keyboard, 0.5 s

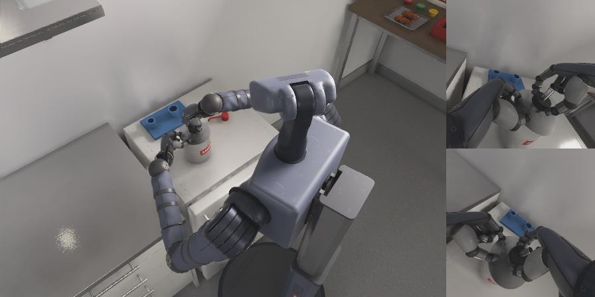R -148 1041 917, -3 100 -1, -65 -1 76, 41, tips 14 20 124, 24 75 125, 6 76 125, -10 41 58, -21 40 52. L -185 1070 887, 68 44 59, 65 1 -76, 12, tips 20 -25 124, 18 -61 123, 6 -44 72, -10 -41 64, -21 -39 58. Base. Camera 1220, -2 79 61, 100 3 0

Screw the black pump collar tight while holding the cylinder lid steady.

R> r1 e1 z9 thumb 0 -6 0 index 0 5 0 middle 0 4 0 ring 0 -1 1 little 0 0 1 L> z8
